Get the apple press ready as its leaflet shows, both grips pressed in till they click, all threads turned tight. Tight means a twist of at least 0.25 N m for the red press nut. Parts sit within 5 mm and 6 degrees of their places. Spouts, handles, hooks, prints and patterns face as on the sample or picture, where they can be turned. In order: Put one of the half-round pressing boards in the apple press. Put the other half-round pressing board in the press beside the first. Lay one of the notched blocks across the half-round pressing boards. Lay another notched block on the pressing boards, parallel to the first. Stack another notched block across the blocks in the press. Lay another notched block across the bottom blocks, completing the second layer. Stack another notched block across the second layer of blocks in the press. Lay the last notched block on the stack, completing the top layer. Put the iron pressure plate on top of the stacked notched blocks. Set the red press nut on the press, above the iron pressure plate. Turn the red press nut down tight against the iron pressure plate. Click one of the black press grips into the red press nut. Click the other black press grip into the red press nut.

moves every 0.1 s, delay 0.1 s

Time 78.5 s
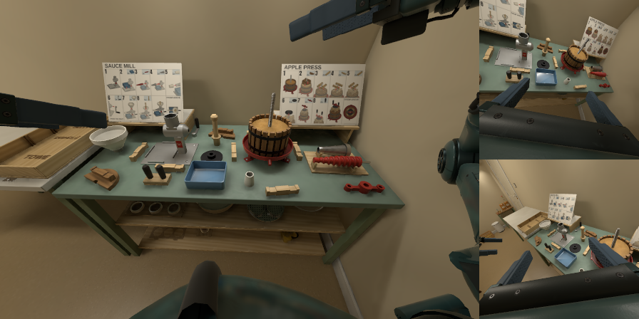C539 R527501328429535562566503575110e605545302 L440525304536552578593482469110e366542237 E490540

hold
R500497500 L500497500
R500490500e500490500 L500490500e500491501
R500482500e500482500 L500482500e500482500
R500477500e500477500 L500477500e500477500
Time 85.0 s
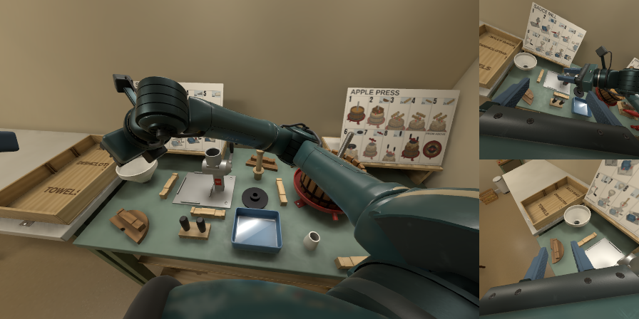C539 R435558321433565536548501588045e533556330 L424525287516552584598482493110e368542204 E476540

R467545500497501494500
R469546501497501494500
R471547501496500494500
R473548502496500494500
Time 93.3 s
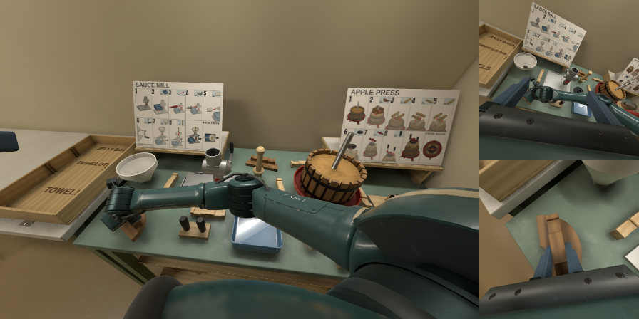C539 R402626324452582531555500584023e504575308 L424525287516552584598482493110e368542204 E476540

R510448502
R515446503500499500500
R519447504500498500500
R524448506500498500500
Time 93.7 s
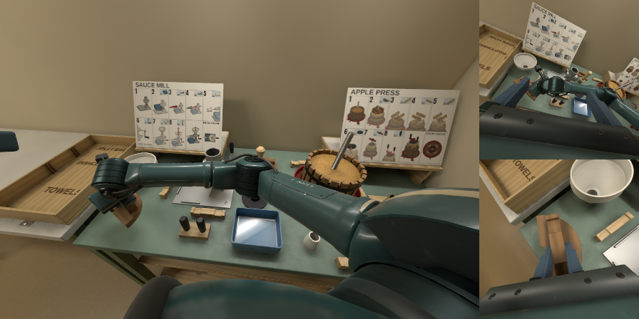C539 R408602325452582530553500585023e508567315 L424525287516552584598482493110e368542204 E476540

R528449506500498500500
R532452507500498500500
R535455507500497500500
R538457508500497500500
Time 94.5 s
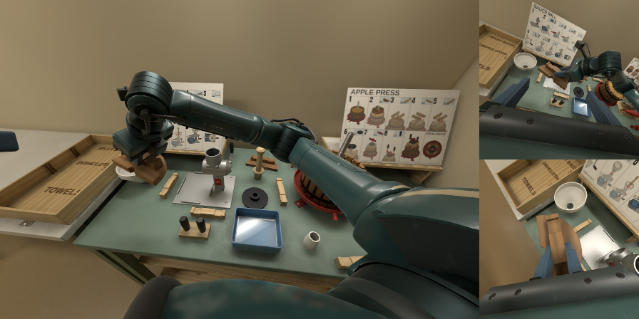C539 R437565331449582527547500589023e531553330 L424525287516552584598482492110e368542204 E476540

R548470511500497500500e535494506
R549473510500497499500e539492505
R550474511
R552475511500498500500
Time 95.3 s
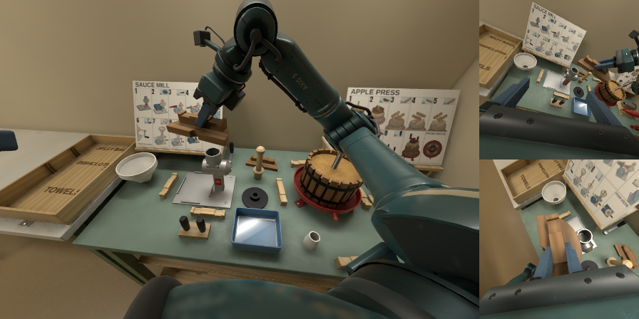C539 R480543340447582522539500592023e564547332 L424525287516552584598482492110e368542204 E476540

R554485512500497500500
R554487512500497500500e548492481
R555488512499498500500e547490478
R556489512499498500500e542496477
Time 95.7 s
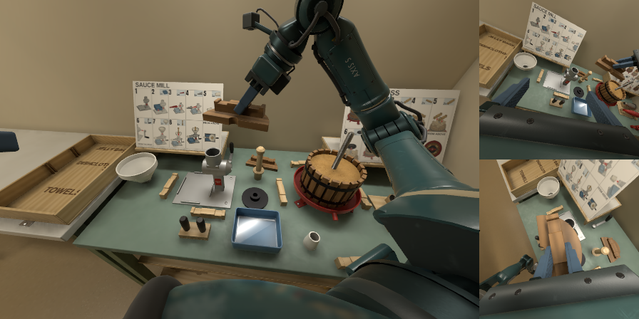C539 R502538345446582520535500594023e583546326 L424525287516552584598482493110e368543204 E476540

R556491512500497500500e537499476
R556493512500497500500
R555494511500497500500
R556495512500497500500
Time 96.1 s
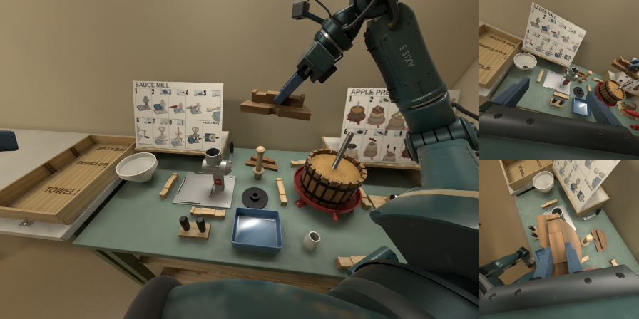C539 R526534350445582518531500595023e599544315 L424525287516552584598482492110e368542204 E476540

R555497512500497500500
R555499512500498499500
R556500512500498499500
R556502513500497500500
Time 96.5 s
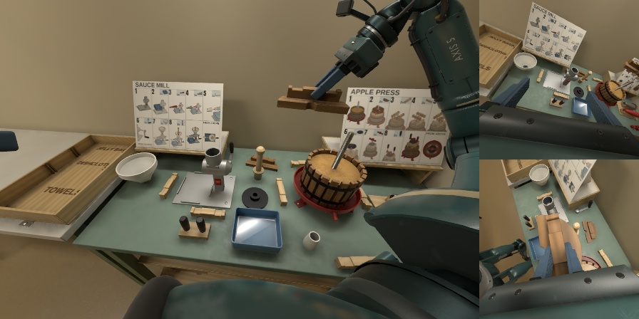C539 R550533355445582516527500596023e610542305 L424525287516552584598482492110e368542204 E476540

R555504513500497500500
R556506513500497500500
R553508512500497499500
R546509511500498499500
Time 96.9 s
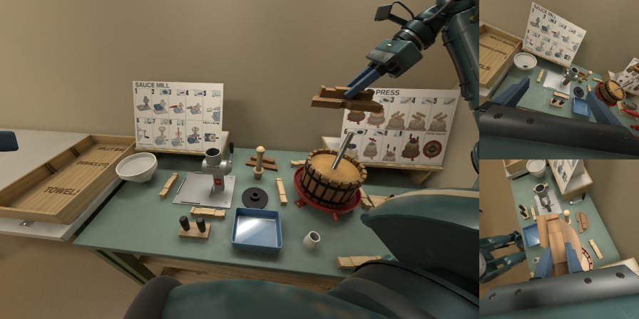C539 R573535361444582513523501597023e615540299 L424525287516552584598482493110e368542204 E476540

R538509510500498500500
R534509509e500495500 Le499500500
R532510509500498500500
R530510508
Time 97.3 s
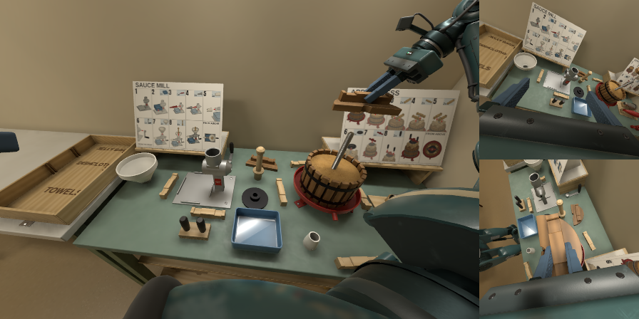C539 R590540365443582511520501598023e615540298 L424525287516552584598482493110e368543204 E476540

R527511508500499499500
R531514509500498500500
R537521512500497500500
R540529513500498500500e488484513
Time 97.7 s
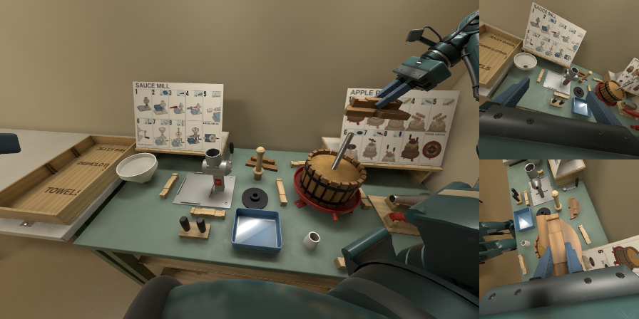C539 R603545369443582509517501599023e614536299 L424526287516552584598482493110e368543204 E476540

R532534513501498499500e487488515 Le500500500
R523536512501498499500
R506540510
R488546508500499499500
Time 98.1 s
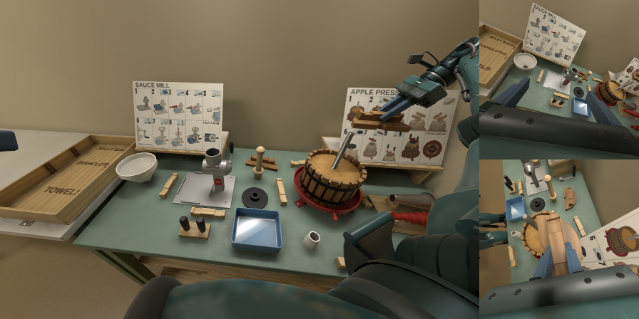C539 R615559374443582508514500599023e609530306 L424525287516552584598482493110e368542204 E476540

R474542504500498500500
R464534501
R464524499
R469516498500500500500
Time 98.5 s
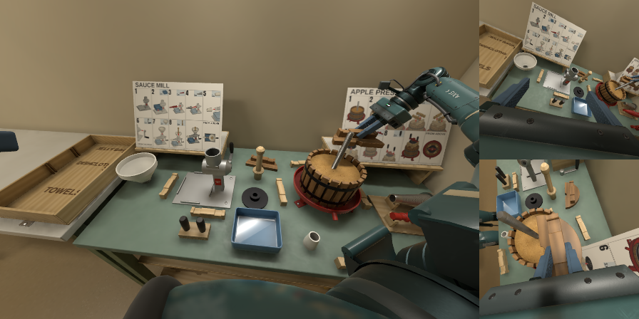C539 R603576375443582507512500599023e613538300 L424525287516552584598482493110e368542204 E476540

R475510498
R477509498
R480508498
R482507498
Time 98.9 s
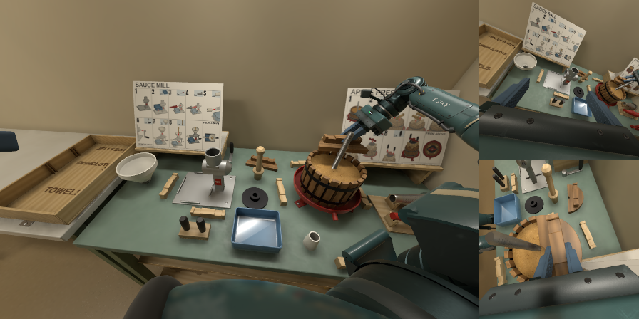C539 R593581375443582507512500599023e616540296 L424525287516552584598482493110e368542204 E476540

R489504499
hold
hold
R500499500
hold
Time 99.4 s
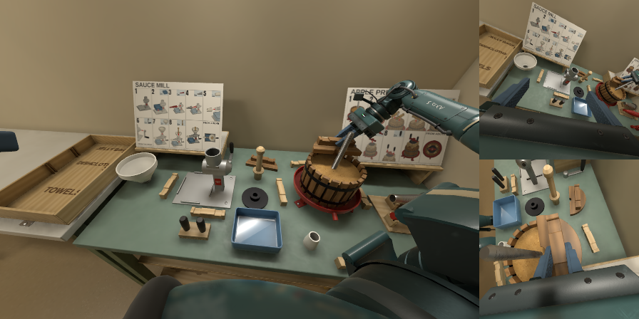C539 R589583374443582507512500599023e617540295 L424525287516552584598482493110e368542204 E476540

R499501496500499500500
R499503491
R499505488501499500500
R499505488
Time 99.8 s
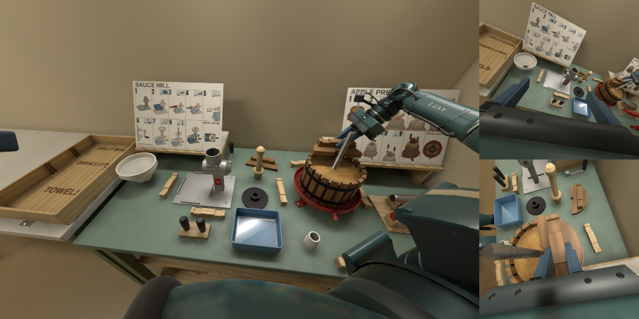C539 R589584372443582506511500599023e618540294 L424525287516552584598482493110e368542204 E476540

R499506490
R499507494500499500500
R500509497
R500510499
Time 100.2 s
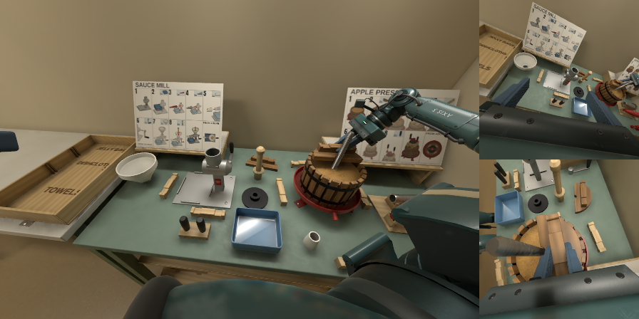C539 R588587369443582506510499600023e620540290 L424525287516552584598482493110e368542204 E476540

R500511500
R500512500
R500511500
R500508500
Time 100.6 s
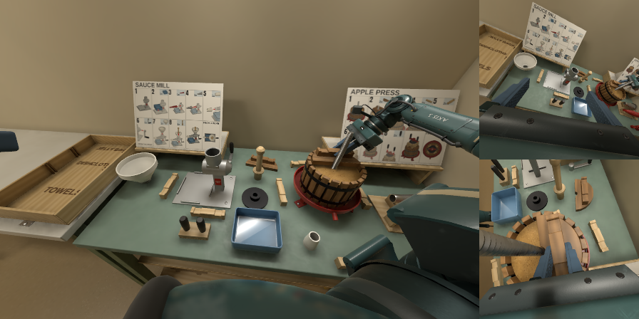C539 R588592368443582506510499600023e620540290 L424525287516552584598482493110e368542204 E476540

R500504500
hold
hold
hold
R500500500500500499510
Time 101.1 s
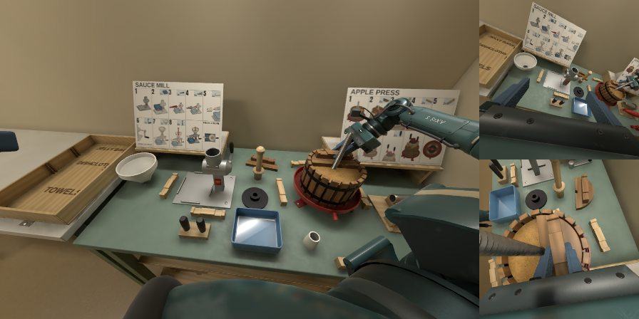C539 R588594368443582506510499600023e620541290 L424525287516552584598482493110e368542204 E476540

R500500500500500500507
hold
R500500500500500500500
R502498500
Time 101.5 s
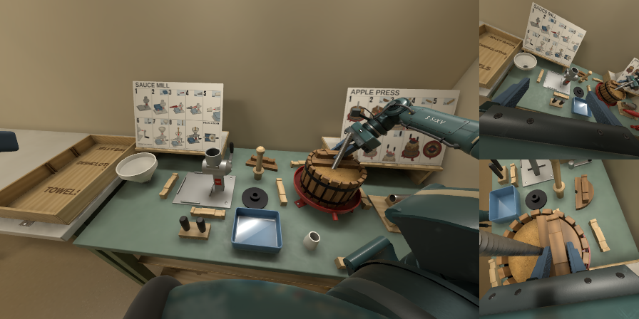C539 R588593369443582506510499600030e620541290 L424525287516552584598482493110e368542204 E476540

R505491499
R508485499
R510481498
R509480500
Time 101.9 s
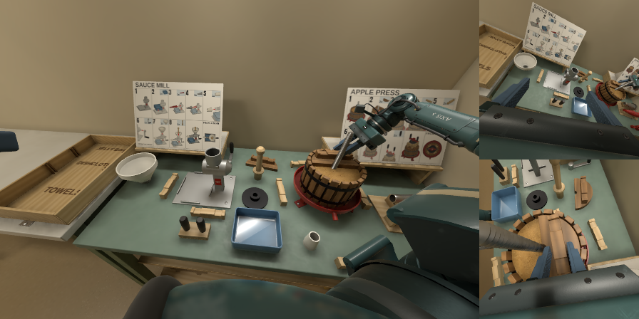C539 R591589368444582506510499600030e620540289 L424525287516552584598482493110e368542204 E476540

R506477505500501500500
R497474511500502500504
R484472516500504499500
R470472516500506499500
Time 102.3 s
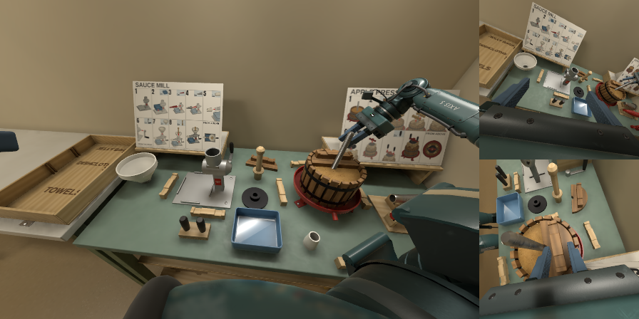C539 R592579371444582508512499599034e619540291 L424525287516552584598482493110e368542204 E476540

R459474512499508499500
R454477506499510498500
R450479500500510498500
R450483493500510499500
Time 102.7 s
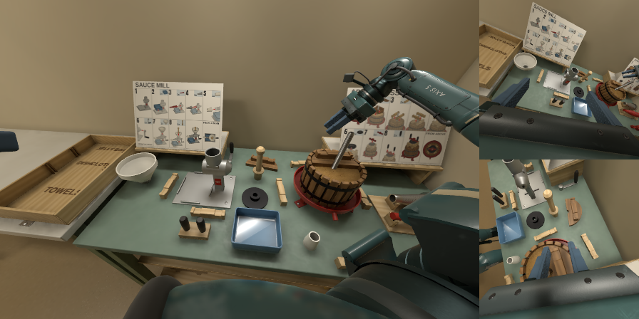C539 R574568375447584514524499597034e617539295 L424525287516552584598482493110e368542204 E476540

R450485488499510499500
R451487484499510499500
R452489481499510499500
R452491477499510499500
